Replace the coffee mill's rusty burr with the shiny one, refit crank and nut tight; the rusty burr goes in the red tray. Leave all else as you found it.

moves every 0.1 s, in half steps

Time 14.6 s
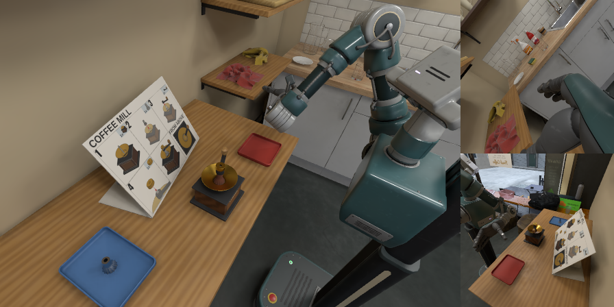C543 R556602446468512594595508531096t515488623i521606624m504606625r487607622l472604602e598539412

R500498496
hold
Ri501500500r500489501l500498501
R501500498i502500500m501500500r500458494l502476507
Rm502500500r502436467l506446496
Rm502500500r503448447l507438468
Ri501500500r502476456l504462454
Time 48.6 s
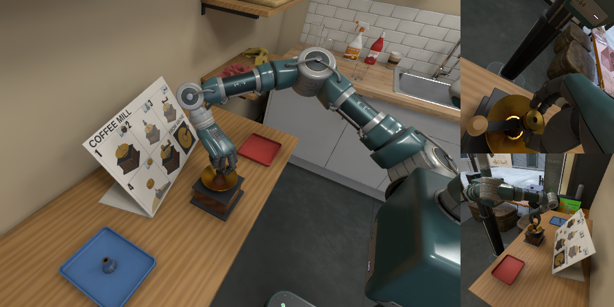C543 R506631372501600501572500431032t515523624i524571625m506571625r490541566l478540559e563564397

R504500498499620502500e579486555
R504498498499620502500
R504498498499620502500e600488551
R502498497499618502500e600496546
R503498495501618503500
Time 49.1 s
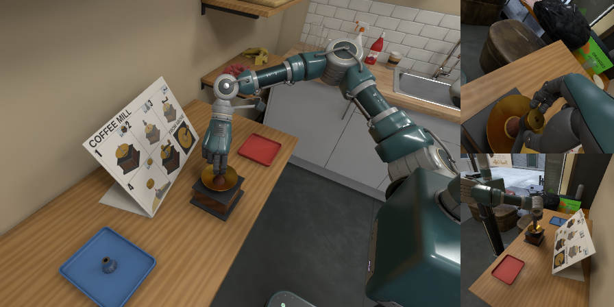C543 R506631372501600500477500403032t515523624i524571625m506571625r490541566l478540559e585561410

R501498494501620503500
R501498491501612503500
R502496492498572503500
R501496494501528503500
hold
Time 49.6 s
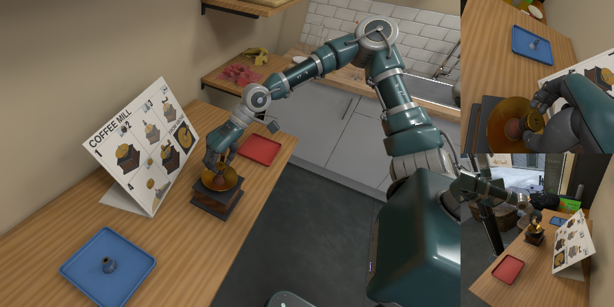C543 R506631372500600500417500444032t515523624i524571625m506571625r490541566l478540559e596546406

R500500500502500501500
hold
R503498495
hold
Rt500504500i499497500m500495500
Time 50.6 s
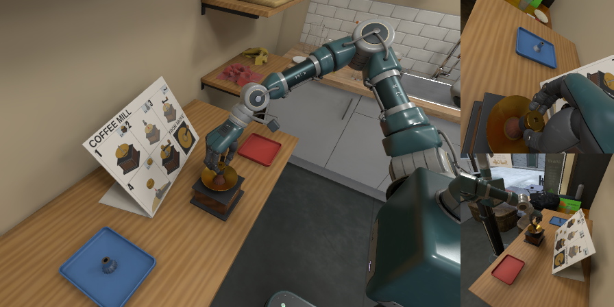C543 R506631372500600500424500435027t515525624i524566625m507568625r490541566l478540559e596550409

R502500501501422498500i500496500m499500500
R500500500503400499500i500498500m499499500
R500502496500386500500t501506499i499495499m499496499r500500499
R500500496500380500500t501511498i499493498m500494498r500500497l500500498
R500500496500378500500t501514496i499491497m500493497l501500497
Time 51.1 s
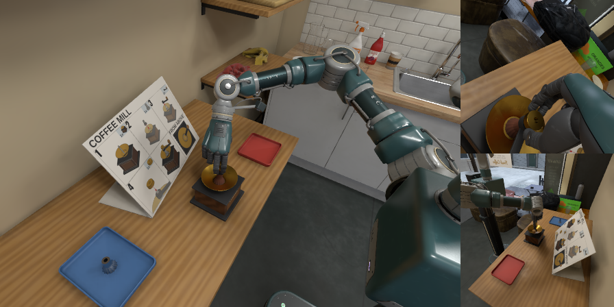C543 R506631372500600500498500400023t516527624i524565626m506566625r490541565l478540559e582567411

R500498496503380499500t500513497r500500497
R500498496503380499500t500513497m500494498r500500497l501501498e406504439
R500498496503380499500r500500497l500500498
R503496495503378499500r500500497l500500498
R503498495503378499500r500500497l500500498e447484444
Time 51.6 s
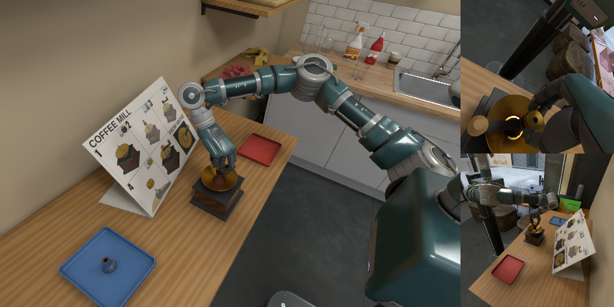C543 R506631372500600499585500448022t516527624i524564625m506565625r490541560l479540555e561569398

R500498496504380500500e459460442
R502496497504380500500t499514496r500501497l500501498e475452451
R502496497504378500500
R502498497503378499500
R502498497502380501500r499501499l500501498
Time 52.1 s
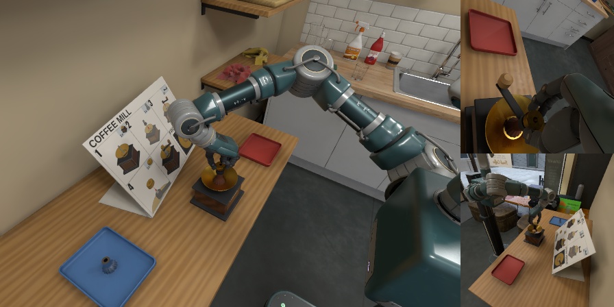C543 R506631372500600499588500547022t516527624i524564625m506565625r490541557l478541552e556560389

R501496498503380502500
R501496498503378502500
R502496497503378502500
R502498497502378501500
R502496497502378501500
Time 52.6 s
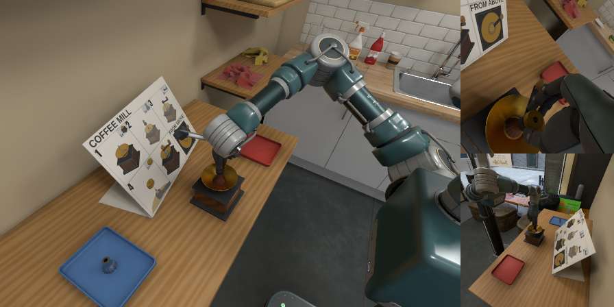C543 R506631372501600500504500600022t516528624i524564625m506565625r490542556l478542551e566555396

R502496497501378503500
R502498497501378503500e594506561
R503498495501378503500
R503498495501378503500
R503498495501386503500t498513496r500501499e595532548
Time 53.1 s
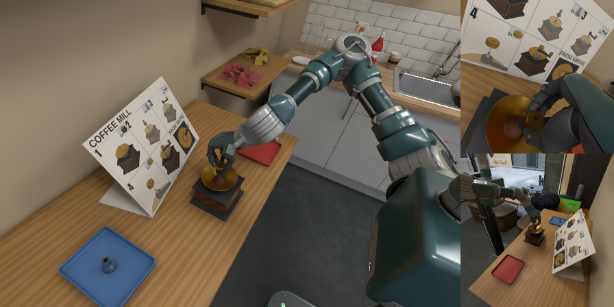C543 R506631372501600500416501554022t516528624i524564625m506565625r490542556l478542551e588558410

R505496496501398503500
R503496495501410503500
R502498497499436502500
R502496497498468503500
hold
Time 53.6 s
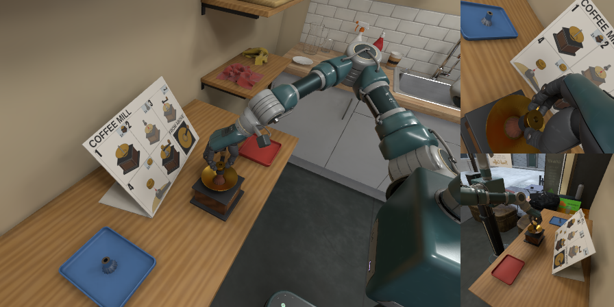C543 R506631372501600500400501493022t515528624i524565625m506566625r490543556l478542551e600564416

hold
Rt499511497
R502498497500504500500t500505499i499497499m500497499
R502498497500510500500t500499500i500501500m500501500
R502498497500520500500i500501500
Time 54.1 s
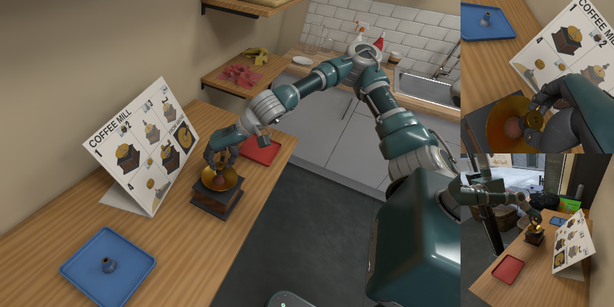C543 R506631372500600500400500497024t515527624i524566626m506567625r490543556l478542551e600564416

R502498497500540500500t500498500i500502500m500502500e483482490
R500498496500564500500t500498500i500502500m500502500
R500498496500590500500t500498500m500502500
R499500497500610500500t500499500i500501500e417468459
R499500497500618500500i500502500r500499504l500499503
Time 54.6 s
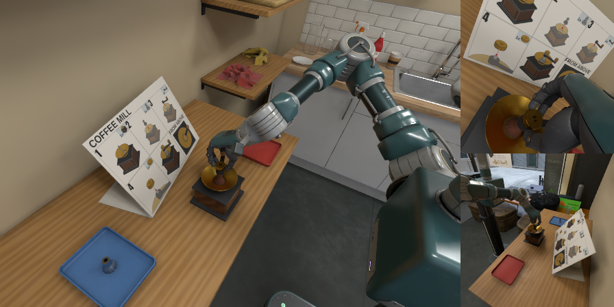C543 R506630372500600500422500562029t514525624i525569626m506570625r490543556l478542551e589558410

R498500496501620498500
R500500496499620497500t500499500i499501500e402484437
R502500497498622499500r500500502l500500502
R504498498500622500500
R504500498499620497500r500499503e430512448
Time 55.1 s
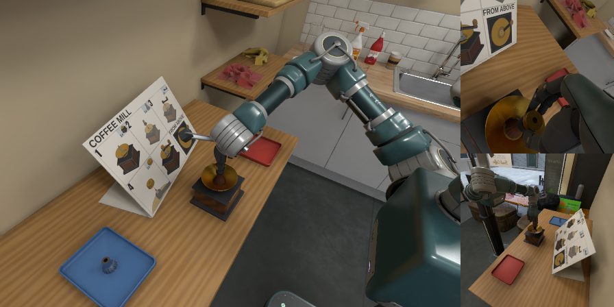C543 R506630373499600500515500599031t514524624i524570626m506570625r490542560l478541555e567555396

R502500497499620497500r500498503l500500502e441500446
R500500496498620499500r500499503
R500498496500620500500r500500502e463520472
R502500497498620499500r500500502l501500501
R502500497500618500500r500500502l501500501
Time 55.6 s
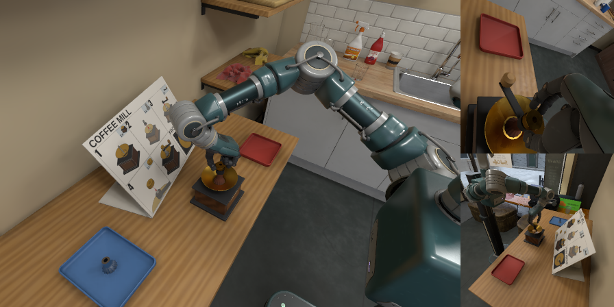C543 R506630372500600500593500537031t514524624i524570626m506570625r490540564l478541557e556558387

R502500497500618500500
R502500497500618500500r500500501l500500501e509524524
R501500498499620502500l500499501
R501500498499620502500
R501498498497620501500
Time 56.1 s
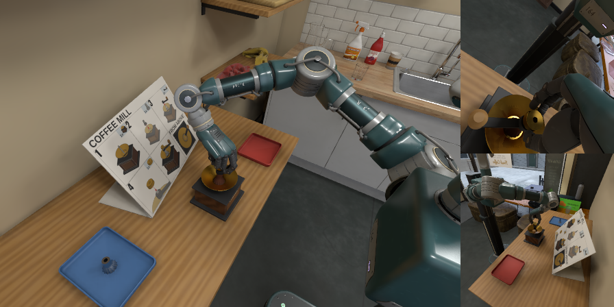C543 R506631372500600501579500439031t514524624i524570626m506570625r490540566l478540558e560563394

R502498497497620501500l500500501
R502498497499620502500
R504498498499618502500l501500501
R504498498499618502500
R504500498499620502500l501499500e600490543
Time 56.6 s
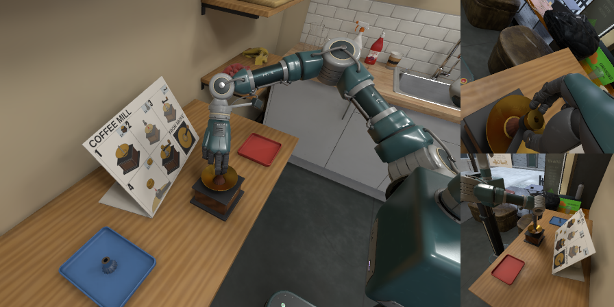C543 R506631372501600500488500401031t514524624i524570626m506570625r490540566l479540559e580560408

R503498495499620502500l500499501
R501498494501620503500
R501496491501610503500
R501496491500572504500
hold
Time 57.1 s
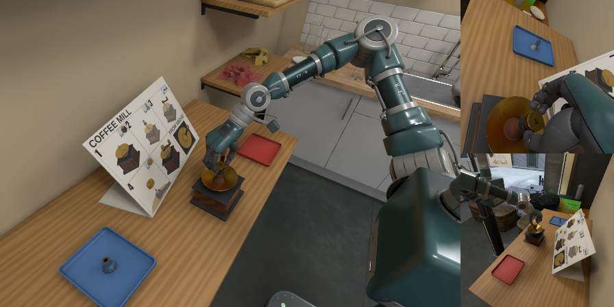C543 R506630371500600500418500443031t514524624i524570626m506570625r490540566l478539560e596546406

hold
R502500501500500500500
hold
hold
Rt501504501i500494500m500495500
